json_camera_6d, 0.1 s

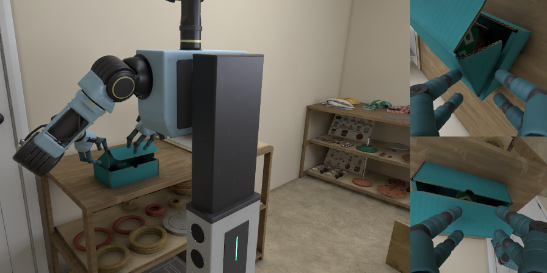R -267 38 1238, -47 76 46, -47 22 -85, 41, tips 19 -29 131, 19 29 131, -19 29 131, -19 -29 131. L -427 74 1256, 27 57 77, -35 81 -48, 41, tips 19 29 131, 19 -29 131, -19 -29 131, -19 29 131. Base. Camera 565, 2 -96 -28
{"right": {"position": [-0.267, 0.038, 1.238], "rotation": [0.746, 0.617, -0.251, -0.470, 0.222, -0.854], "gripper": 0.041, "thumb": [0.019, -0.029, 0.131], "index": [0.019, 0.029, 0.131], "middle": [-0.019, 0.029, 0.131], "ring": [-0.019, -0.029, 0.131]}, "left": {"position": [-0.427, 0.074, 1.256], "rotation": [0.895, 0.143, -0.421, -0.353, 0.806, -0.475], "gripper": 0.041, "thumb": [0.019, 0.029, 0.131], "index": [0.019, -0.029, 0.131], "middle": [-0.019, -0.029, 0.131], "ring": [-0.019, 0.029, 0.131]}, "base": [0.000, 0.000, 0.000]}

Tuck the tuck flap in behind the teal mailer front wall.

{"right": {"position": [-0.258, 0.057, 1.228], "rotation": [0.757, 0.611, -0.232, -0.457, 0.243, -0.856], "gripper": 0.041, "thumb": [0.019, -0.028, 0.131], "index": [0.019, 0.029, 0.131], "middle": [-0.019, 0.029, 0.131], "ring": [-0.019, -0.030, 0.131]}, "left": {"position": [-0.427, 0.074, 1.256], "rotation": [0.895, 0.143, -0.423, -0.354, 0.806, -0.475], "gripper": 0.038, "thumb": [0.019, 0.029, 0.131], "index": [0.019, -0.025, 0.131], "middle": [-0.019, -0.030, 0.131], "ring": [-0.019, 0.030, 0.131]}, "base": [0.000, 0.000, 0.000]}
